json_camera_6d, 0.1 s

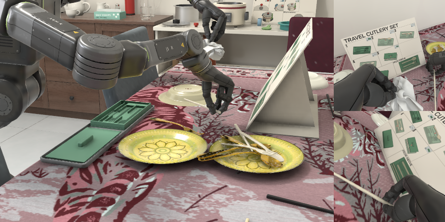R 141 -5 1267, 3 96 29, 89 -15 42, 1, tips 15 37 124, 24 52 126, 6 54 125, -10 42 56, -22 42 51. L 146 -235 1453, -13 99 -9, -94 -10 32, 0, tips 15 -41 125, 24 -50 126, 3 -46 125, -10 -43 56, -22 -42 51. Base. Camera 1197, -1 -95 -32
{"right": {"position": [0.141, -0.005, 1.267], "rotation": [-0.448, -0.245, 0.860, 0.894, -0.150, 0.423], "gripper": 0.001, "thumb": [0.015, 0.037, 0.124], "index": [0.024, 0.052, 0.126], "middle": [0.006, 0.054, 0.125], "ring": [-0.010, 0.042, 0.056], "little": [-0.022, 0.042, 0.051]}, "left": {"position": [0.146, -0.235, 1.453], "rotation": [-0.307, -0.127, -0.943, -0.942, -0.098, 0.320], "gripper": 0.000, "thumb": [0.015, -0.041, 0.125], "index": [0.024, -0.050, 0.126], "middle": [0.003, -0.046, 0.125], "ring": [-0.010, -0.043, 0.056], "little": [-0.022, -0.042, 0.051]}, "base": [0.000, 0.000, 0.000]}

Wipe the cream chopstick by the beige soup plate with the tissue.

{"right": {"position": [0.142, 0.008, 1.271], "rotation": [-0.418, -0.248, 0.874, 0.908, -0.148, 0.393], "gripper": 0.000, "thumb": [0.018, 0.056, 0.117], "index": [0.021, 0.041, 0.121], "middle": [0.006, 0.045, 0.120], "ring": [-0.011, 0.042, 0.057], "little": [-0.022, 0.042, 0.051]}, "left": {"position": [0.146, -0.235, 1.453], "rotation": [-0.307, -0.126, -0.943, -0.942, -0.098, 0.320], "gripper": 0.000, "thumb": [0.017, -0.060, 0.117], "index": [0.021, -0.041, 0.122], "middle": [0.005, -0.039, 0.121], "ring": [-0.010, -0.042, 0.056], "little": [-0.021, -0.042, 0.050]}, "base": [0.000, 0.000, 0.000]}
